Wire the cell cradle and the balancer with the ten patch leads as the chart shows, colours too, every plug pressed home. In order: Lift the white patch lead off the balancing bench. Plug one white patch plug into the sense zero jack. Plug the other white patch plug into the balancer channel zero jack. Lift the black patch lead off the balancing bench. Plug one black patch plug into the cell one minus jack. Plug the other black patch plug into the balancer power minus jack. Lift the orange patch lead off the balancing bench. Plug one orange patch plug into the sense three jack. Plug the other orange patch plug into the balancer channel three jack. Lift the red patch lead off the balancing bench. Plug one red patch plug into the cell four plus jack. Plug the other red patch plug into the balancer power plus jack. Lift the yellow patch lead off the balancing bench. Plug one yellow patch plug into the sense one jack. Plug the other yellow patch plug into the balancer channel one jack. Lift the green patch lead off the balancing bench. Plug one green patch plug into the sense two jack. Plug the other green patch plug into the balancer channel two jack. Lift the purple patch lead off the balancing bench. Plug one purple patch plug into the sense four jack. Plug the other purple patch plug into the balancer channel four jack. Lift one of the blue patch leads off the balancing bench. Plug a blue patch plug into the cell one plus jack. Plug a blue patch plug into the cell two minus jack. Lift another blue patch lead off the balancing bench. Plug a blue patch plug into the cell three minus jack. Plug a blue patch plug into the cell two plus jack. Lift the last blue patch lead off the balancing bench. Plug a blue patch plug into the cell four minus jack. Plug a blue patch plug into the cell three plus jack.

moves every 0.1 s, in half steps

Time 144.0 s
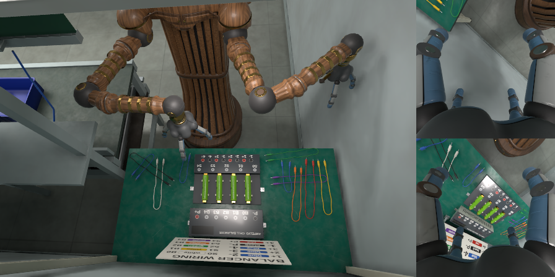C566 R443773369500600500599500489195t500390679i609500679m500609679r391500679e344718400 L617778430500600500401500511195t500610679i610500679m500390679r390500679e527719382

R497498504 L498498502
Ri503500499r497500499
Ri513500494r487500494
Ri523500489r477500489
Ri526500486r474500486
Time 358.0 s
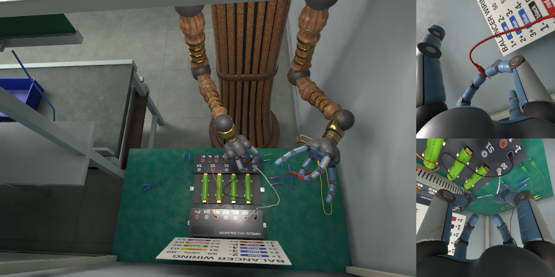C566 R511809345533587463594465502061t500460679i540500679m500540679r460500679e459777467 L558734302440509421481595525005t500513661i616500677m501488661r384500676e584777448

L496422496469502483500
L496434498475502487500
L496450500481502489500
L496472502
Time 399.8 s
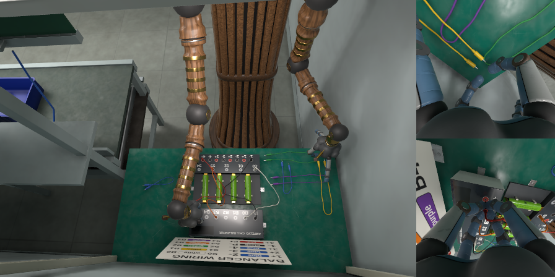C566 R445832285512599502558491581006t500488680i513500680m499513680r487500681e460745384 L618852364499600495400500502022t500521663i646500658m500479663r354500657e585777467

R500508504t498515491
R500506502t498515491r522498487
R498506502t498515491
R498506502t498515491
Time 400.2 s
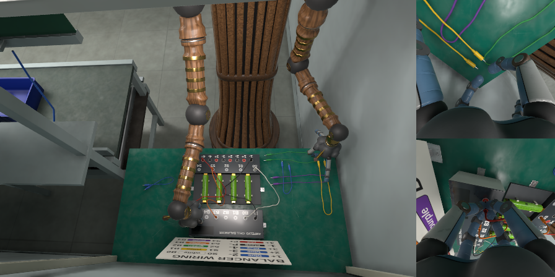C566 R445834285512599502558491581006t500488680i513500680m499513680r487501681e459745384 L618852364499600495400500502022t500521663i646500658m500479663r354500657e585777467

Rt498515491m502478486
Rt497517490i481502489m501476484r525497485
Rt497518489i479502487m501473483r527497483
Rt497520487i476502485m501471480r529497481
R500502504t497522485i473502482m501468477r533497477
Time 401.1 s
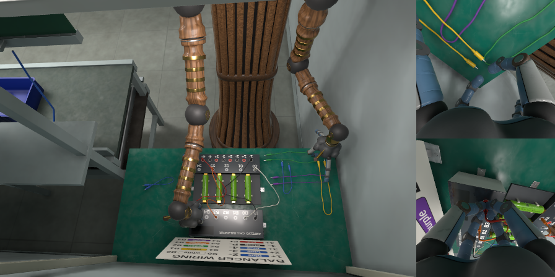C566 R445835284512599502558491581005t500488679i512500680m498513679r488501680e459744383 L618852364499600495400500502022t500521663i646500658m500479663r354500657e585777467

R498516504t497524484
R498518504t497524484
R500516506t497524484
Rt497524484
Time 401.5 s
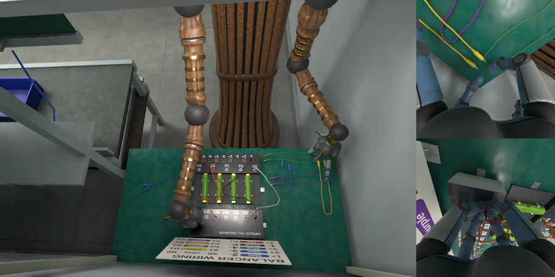C566 R445837284512599502558491581005t500488679i512500680m498513679r488501680e458744382 L618852364499600495400500502022t500521663i646500658m500479663r354500657e585777467

Rt497524484
Rt497524484 L498498502
Rt498519488i476501485m502472481r528498481 L498500500
Rt499507497i492500496m501490495r510499495 L497514486
Rt500499500i501500500m500501500r499500500 L497528470
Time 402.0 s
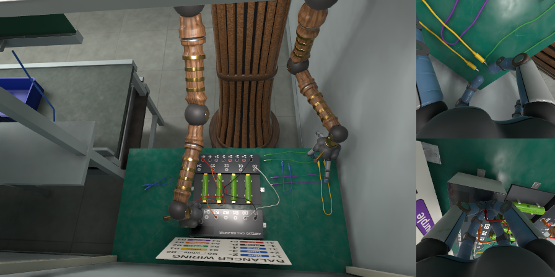C566 R445837284512599502558492581007t500487680i513500680m498514680r487501681e459744383 L617854362499600495400500502022t500521663i646500658m500479663r354500657e585777465

R500506504t500499500i501500500m500501500r499500500 L496536460500502498500
R500502504500500500500t500498499i502500499m500501499r499500499 L496536458
R500492504t500498499i502500499m500502499r499500499 L496530466
R500486504e508496496 L499524480
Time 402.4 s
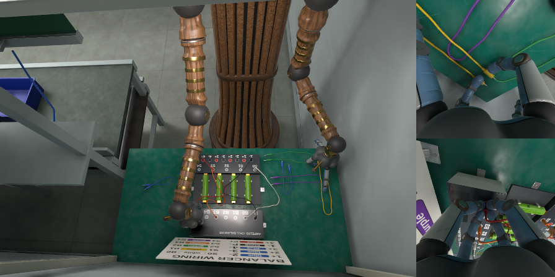C566 R445837284512599502558492581012t500485679i516500679m498516679r485501680e459745383 L617862353500600496400500503022t500521663i646500658m500479663r354500657e585777456

R500478504t500494500i507500500m501507500r492499500 L500518496
R500470506t500497500i503500500m501503500r496499499 L500514504
R500460504t500493500i507500500m501507500r492499499 L501512516
R500450502t500490500i510500500m501510500r490500500 L499508526m499496503
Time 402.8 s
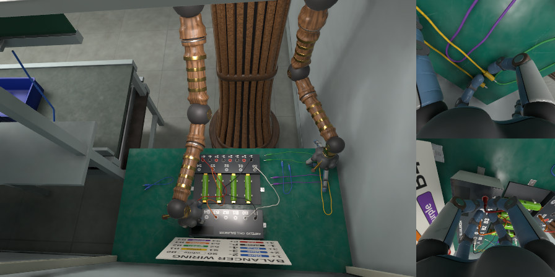C566 R445829285512599501558492581023t500479679i521500679m499522679r479500679e461746385 L617864354501600495400501503018t500521663i646500658m503483660r354500657e585777455

R500434500t500490500i510500500r490500500 L499508532m497495504
R500420502i507500500 L501508532500500502500m496494505
R500410502 L503506532
R502410502 L503506530m495493506
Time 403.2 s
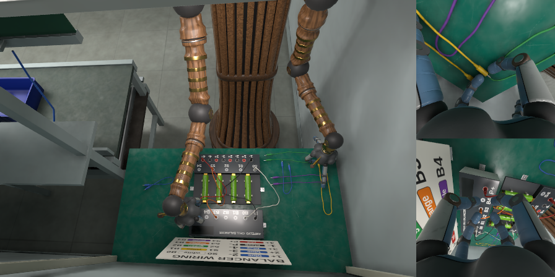C566 R444811285512599501558492581040t500470679i529500679m500529679r470500679e463747386 L617864359501600494400502504018t500521663i646500658m502483661r354500657e585777461

R502426502e507482484 L503506512m495493506
R502446502e507482484 L502506496m495492506
R500470500 L502510494
L502512496
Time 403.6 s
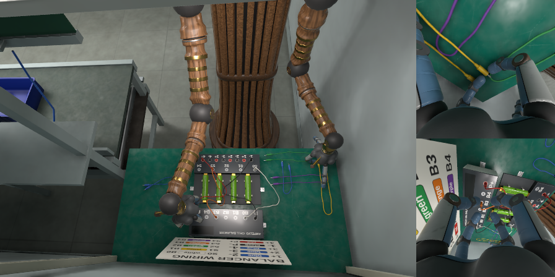C566 R445802285512599501558492581040t500470679i530500679m500530679r470500679e464745384 L617864358502600494400502503019t500521663i646500658m496482661r354500657e585777461

Lm500491506
L500512504
Lm502490507
hold
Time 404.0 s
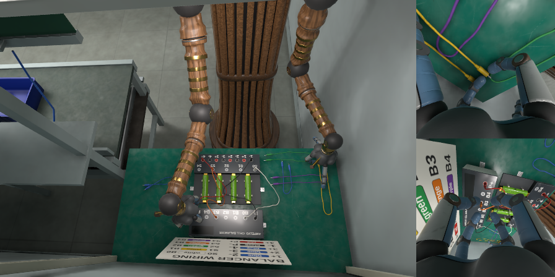C566 R445802285512599502558492581040t500470679i530500679m500530679r470500679e464745384 L617864358502600495400502503019t500521663i646500658m496482661r354500657e585777460

Lm503489508
Lm504489508
R504498502 Lm505488508
Lm505488508
Lm506487508
Lm507487508
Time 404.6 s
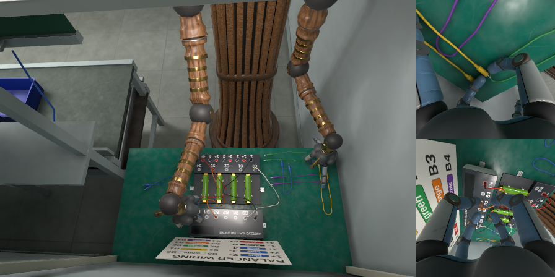C566 R445802285512599502558492581040t500470679i530500679m500530679r470500679e464745384 L617864358502600495400503503019t500521663i646500658m497482662r354500657e585777461

Lm508487508
Lm508486508
Lm508486508
L504504502m507486508
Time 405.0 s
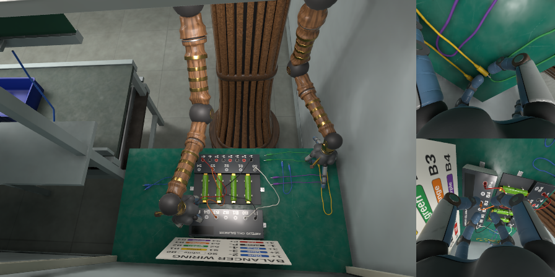C566 R445802285512599502558492581040t500470679i530500679m500530679r470500679e464745384 L617864358502600495400503503022t500521663i646500658m501479663r354500657e585777461

L504494504
L503490514
L503492528m501495503
R500498504 L502496546m501500500
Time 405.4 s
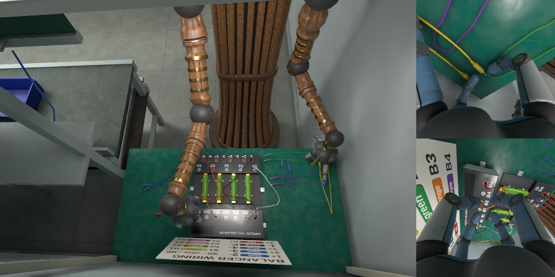C566 R445802285512599502558491581040t500470679i530500679m500530679r470500679e464745384 L617862362501600495400501503032t500521663i646500658m506469669r354500657e585777463

L501498556m500503498
L500504546m495509495e508496536
L501510526m494509495
L500512506m495507496
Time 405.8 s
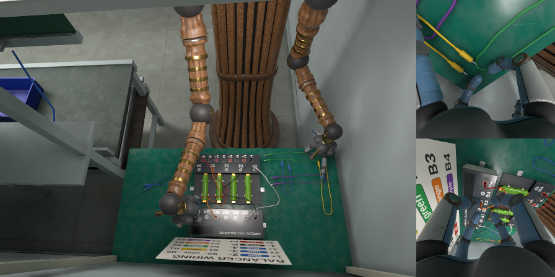C566 R445802285512599502558492581040t500470679i530500679m500530679r470500679e464745384 L617863370500600495400501503024t500521663i646500658m501477665r354500657e586776472

L500512492
L499506482
L501502472
L501502470m500501499
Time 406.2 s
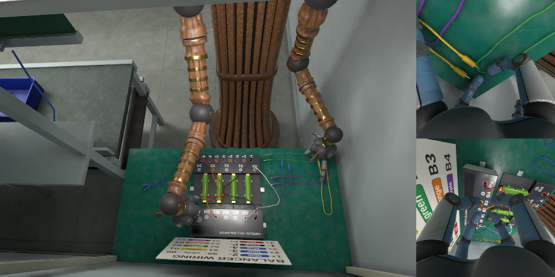C566 R445802285512599502558492581040t500470679i530500679m500530679r470500679e464745384 L617865366500600495400500503021t500520662i646500658m500479663r354500657e586776469

L500500466
L499500470
L497498474
L497500476
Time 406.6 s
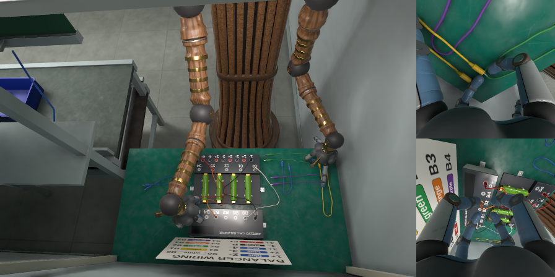C566 R445802285512599502558492581040t500470679i530500679m500530679r470500679e464745384 L617865359500600495400500503021t500520663i646500658m500480663r354500657e586777462

L499500474
L499500482
L500498492
L500500504m502499501
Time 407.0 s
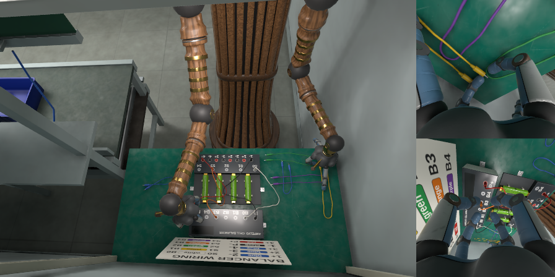C566 R445802285512599502558492581040t500470679i530500679m500530679r470500679e464745384 L617865356500600495400501503021t500520663i646500658m500480662r354500657e585777458

L501500514
L501500516m501499501
L501504512
Lm500499500
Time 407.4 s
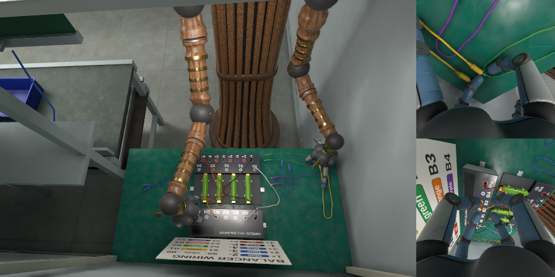C566 R445802285512599502558492581040t500470679i530500679m500530679r470500679e464745384 L617865358500600495400501503020t500520662i646500658m501480663r354500657e585777460

Lm499500500
hold
hold
Lm498499501
hold
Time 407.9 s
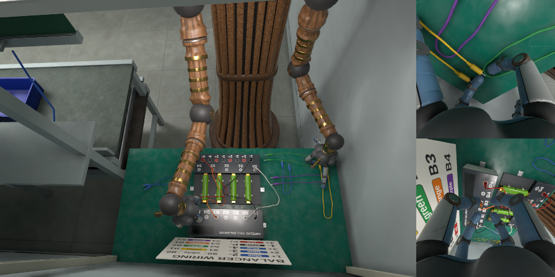C566 R445802285512599502558492581040t500470679i530500679m500530679r470500679e464745384 L617865358500600495400500503020t500520662i646500658m500480662r354500657e585777460

hold
L500494504
L500486504
L502488496
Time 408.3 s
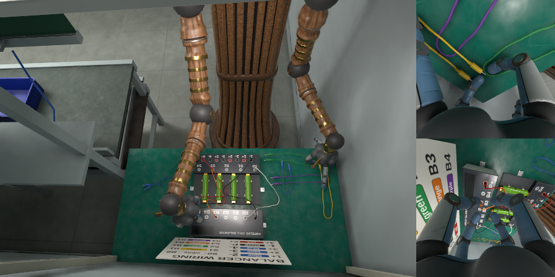C566 R445802285512599502558492581040t500470679i530500679m500530679r470500679e464745384 L617864358500600495400500503021t500520663i646500658m499479663r354500657e585777460

L503496488m501500500
L503498482
L503500484
L502504490
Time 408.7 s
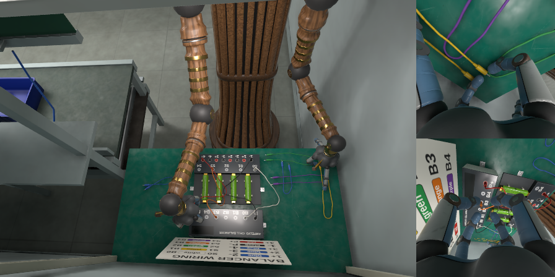C566 R445802285512599502558492581040t500470679i530500679m500530679r470500679e464745384 L618863355500600495400500503021t500520663i646500658m499480663r354500657e585777456

L500510498
L498512502
L498510502m502498502
Lm503497503
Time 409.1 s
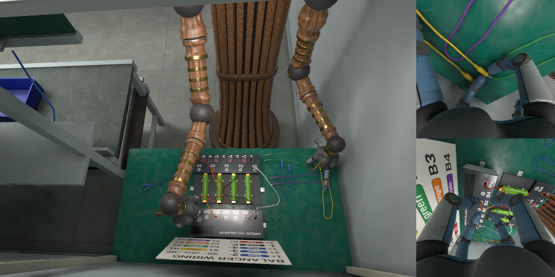C566 R445802285512599502558492581040t500470679i530500679m500530679r470500679e464745384 L618864354501600495400501503018t500520662i646500658m498482661r354500657e585777456

Lm503496503
Lm504496504
Lm504495504
Lt500502502
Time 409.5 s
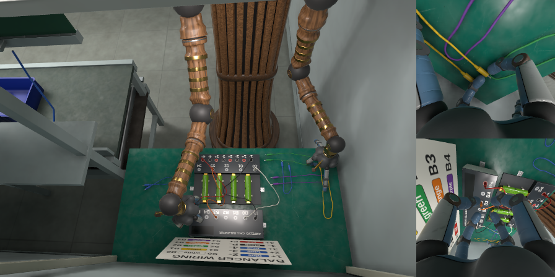C566 R445802285512599502558492581040t500470679i530500679m500530679r470500679e464745384 L618864354501600495400501503018t500519662i646500658m498482661r354500657e585777456

L502506502m505494504
L502504502m505494504
L502504504t500502503
L500506504
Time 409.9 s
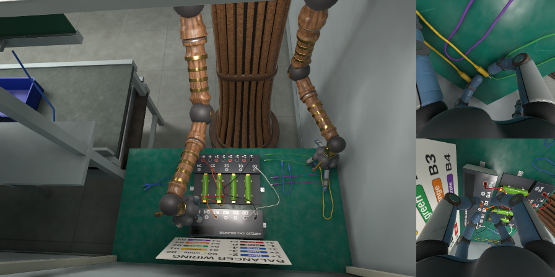C566 R445802285512599502558492581040t500470679i530500679m500530679r470500679e464745384 L618864354500600495400501503022t500520662i646500658m502478664r354500657e585777456

Lm500499501
L500508502t500499502m499503500
Lt500496501m498507499
Lt500501501
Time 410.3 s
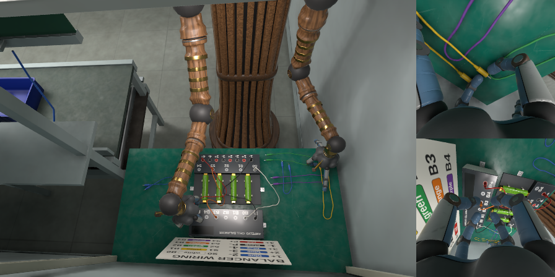C566 R445802285512599502558492581040t500470679i530500679m500530679r470500679e464745384 L618864354500600495400500503019t500518662i646500658m501480664r354500657e585777456

Lm499507499
Lm499506499
Lt500498500i499500501m500504497r502500501
Lt500493497i494500505m500509492r507500506
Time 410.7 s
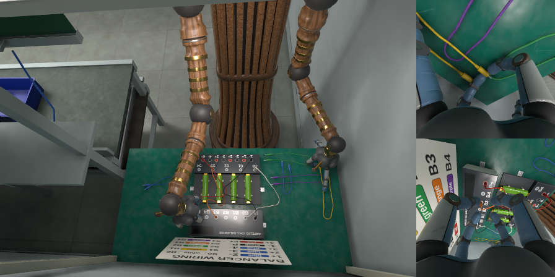C566 R445802285512599502558492581040t500470679i530500679m500530679r470500679e464745384 L618865354500600495400500503012t500519661i646500658m500487663r355500658e585777456

Lt500488494i493500506m500515487r508500506
Lt500488493i492500506m500514488r508500506
Li492500506r508500506
L506502504i492500506m500512491r508500505
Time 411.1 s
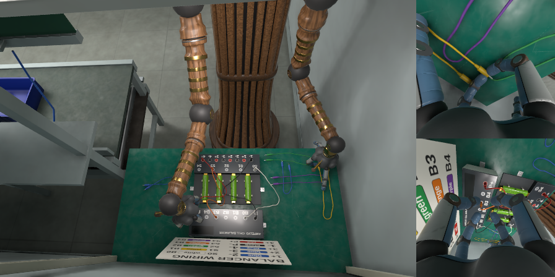C566 R445802285512599502558491581040t500470679i530500679m500530679r470500679e464745384 L617865354500600495400500503006t500517660i637500665m500491658r364500665e585777456

L506496504i492500505r508500505
L506490504i492500505r508500505
L502486502t500489493i492500505r507500504
L498484502i492500505m500513490r507500504
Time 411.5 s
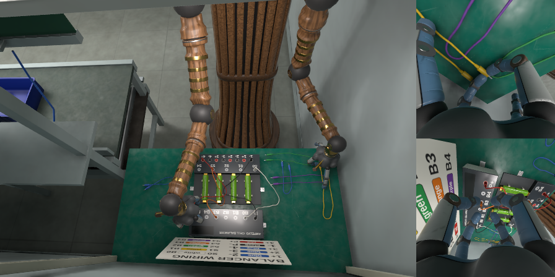C566 R445802285512599502558492581040t500470679i530500679m500530679r470500679e464745384 L618863354500600495400500503005t500516661i628500671m500491659r373500671e585777456

L498478502i491500505r507500504
L498472502
L498466502t500489492i494500503m499514489r506500503
L500462502i495500502r505500503
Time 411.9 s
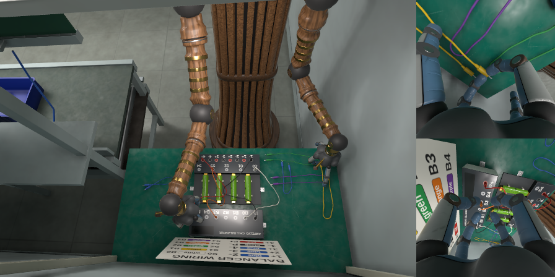C566 R445802285512599502558491581040t500470679i530500679m500530679r470500679e464745384 L618857354500600495400501503005t500515661i619500676m500491659r380500675e585777457

L500476502
L500492502
hold
hold
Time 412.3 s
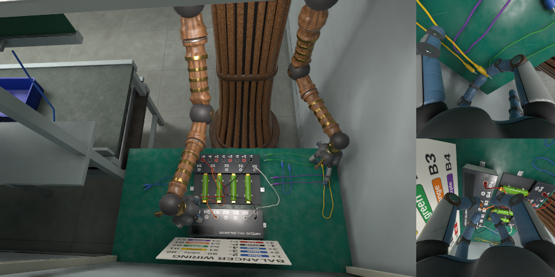C566 R445802285512599502558492581040t500470679i530500679m500530679r470500679e464745384 L618854354500600495400500503005t500515661i615500677m500491659r384500677e585777457

L494484496496508502500
R502498504500502500500t500497500i502500500m500503500r498500500 L488466493492516504500
R515500517498508498500t500492500i508500500m500508500r492500500 L483452489490524504500
R532502535498514494500t500490500i510500500m500510500r490500500 L479442483486530505500
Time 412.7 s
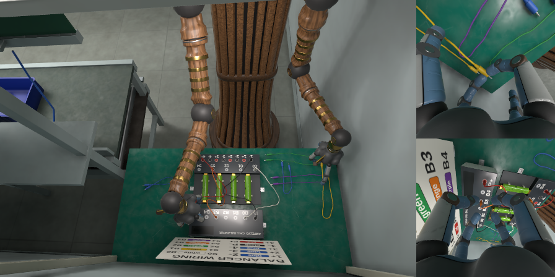C566 R448802287513599501561491579049t500465679i534500679m500534679r466500679e465747386 L615846351496599489402498518005t500515661i615500677m500491659r384500677e585777459

R550504552498520490500t500493500 L473438479484530507500
R563506563495528488500m500504500r496500500 L471438479482530509500
R569510571495530486500 L467440475480530507500
R573510573497530486500 L465442470478528507500
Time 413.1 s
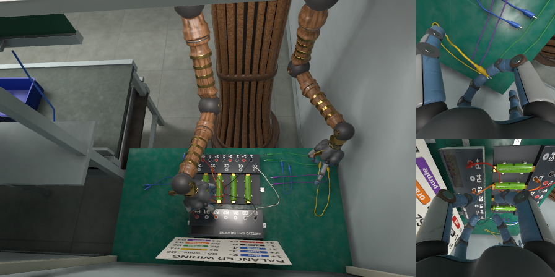C566 R462804301521598493576488564060t500460679i540500679m500540679r460500679e472759401 L608832345487596476409498541005t500515661i615500677m500491659r384500677e586777461

R573508571497532486500 L460444466476528507500
R573510571497532484500e518542587 L458444466474528507500
R571510571497532484500e508540592 L456444466474526507500
R571510571497530486500e492538594 L458444466474526507500
